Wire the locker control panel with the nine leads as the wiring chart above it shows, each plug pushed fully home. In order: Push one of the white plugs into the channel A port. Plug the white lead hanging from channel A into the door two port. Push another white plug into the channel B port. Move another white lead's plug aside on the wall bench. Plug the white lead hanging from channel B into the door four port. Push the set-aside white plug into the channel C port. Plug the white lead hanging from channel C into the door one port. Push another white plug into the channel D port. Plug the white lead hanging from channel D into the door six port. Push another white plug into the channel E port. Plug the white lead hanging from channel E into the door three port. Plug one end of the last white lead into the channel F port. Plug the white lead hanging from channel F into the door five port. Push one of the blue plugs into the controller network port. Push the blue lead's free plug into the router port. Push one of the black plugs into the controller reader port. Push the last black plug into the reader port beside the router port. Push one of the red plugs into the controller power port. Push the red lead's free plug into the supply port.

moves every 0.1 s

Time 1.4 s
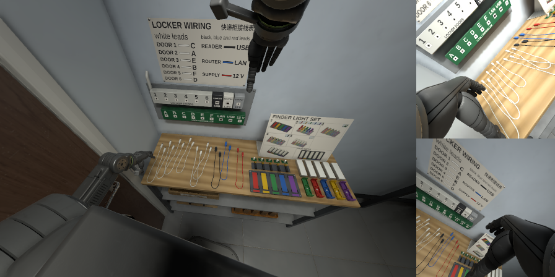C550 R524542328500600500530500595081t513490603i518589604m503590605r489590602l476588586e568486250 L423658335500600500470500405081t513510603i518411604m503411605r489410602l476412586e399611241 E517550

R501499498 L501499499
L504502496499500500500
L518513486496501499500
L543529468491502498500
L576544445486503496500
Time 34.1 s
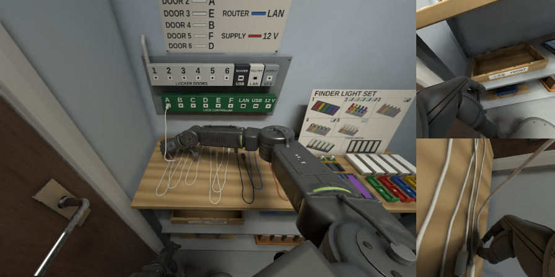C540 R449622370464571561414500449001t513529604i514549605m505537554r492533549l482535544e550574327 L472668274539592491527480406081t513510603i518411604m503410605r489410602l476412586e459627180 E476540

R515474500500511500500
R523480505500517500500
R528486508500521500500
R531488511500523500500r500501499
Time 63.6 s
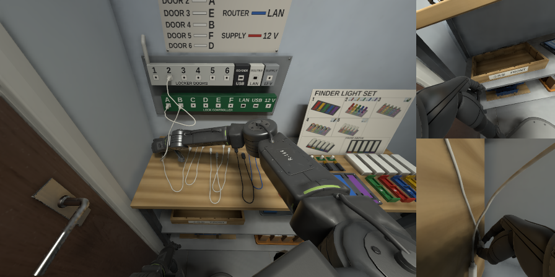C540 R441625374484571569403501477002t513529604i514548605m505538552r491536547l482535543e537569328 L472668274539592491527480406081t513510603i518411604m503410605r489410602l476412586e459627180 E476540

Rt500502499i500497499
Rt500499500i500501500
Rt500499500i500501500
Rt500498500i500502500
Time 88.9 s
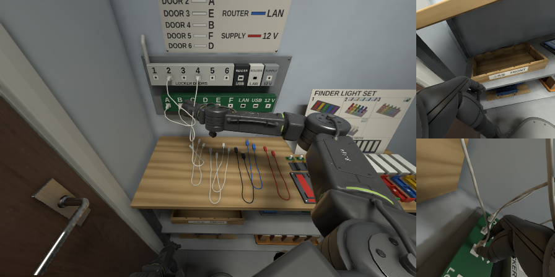C540 R481575387502521598400500502000t514529605i513547606m505538553r492536547l481535542e575561323 L472668274539592491527480406081t513510603i518411604m503410605r489410602l476412586e459627181 E476540

hold
hold
hold
Rt501520492i504480491l501500501
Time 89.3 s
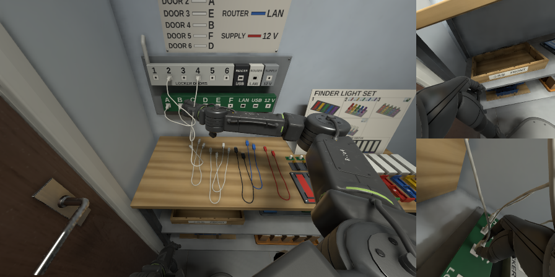C540 R481575387502520598400500502002t514529605i513548606m505538553r492536547l481535542e575561323 L472668274539592491527480406081t513510603i518411604m503410605r489410602l476412586e459627181 E476540

R500500501t502530486i506471484m500500501r500499501
R500500503t503532483i507468481
R501500505m500500499r499500500
R501501507m500500499r500501499
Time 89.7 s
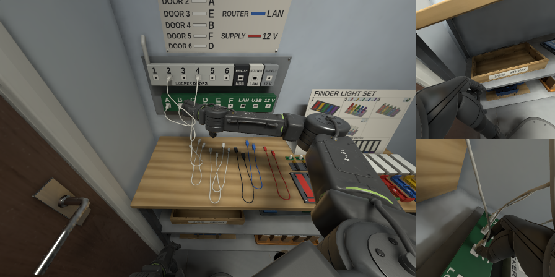C540 R481575388502520598400500502000t514530604i513548606m505538553r491536548l482535543e575561323 L472668274539592491527480406081t513510603i518411604m503410605r489410602l476412586e459627181 E476540

R502502510t502531484
R502502511
R503502513
R503503514
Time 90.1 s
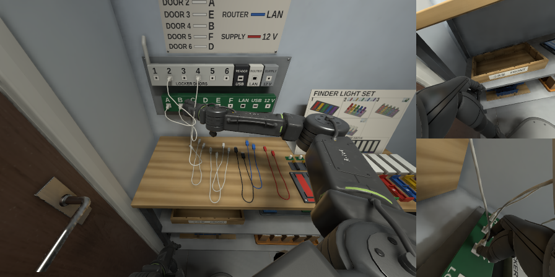C540 R482575390502520598400500502000t514530604i513548606m505538553r492537547l482535543e574562324 L472668275539592492527480406081t513510603i518411604m503410605r489410602l476412586e459627182 E476540

R503503514
R502502511
R501502512
hold
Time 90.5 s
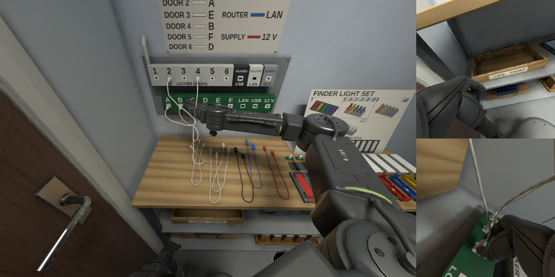C540 R482575391502520598400500502000t514530604i513548606m505538553r492537547l482535543e574562324 L472668275539592492527480406081t513510603i518411604m503410605r489410602l476412586e459628182 E476540

hold
hold
hold
hold
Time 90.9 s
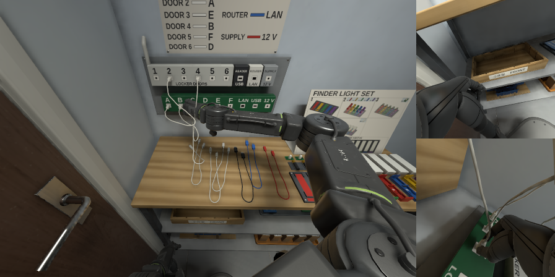C540 R482575391501520598400500502000t514530604i513548606m505538553r492537547l482535543e574562324 L472668275539592492527480406081t513510603i518411604m503410605r489410602l476412586e459628182 E476540

hold
hold
hold
R501502509t501517494i503482493
R500501506t500501500i500499500
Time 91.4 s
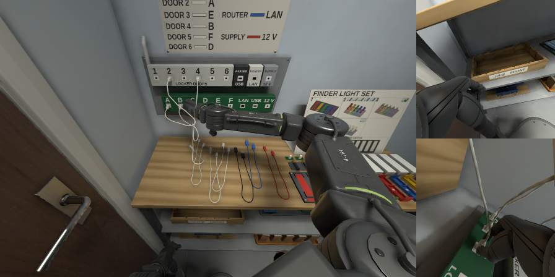C540 R482575391502520598400500502001t514530604i515548606m505538553r492537547l482535543e574562324 L472668275539592492527480406081t513510603i518411604m503410605r489410602l476412586e459628182 E476540

R500501503t500499500i499501500
R500501500t499498500i498501500
R499499495t500498499i499501499
R500496491t500498499i500502499
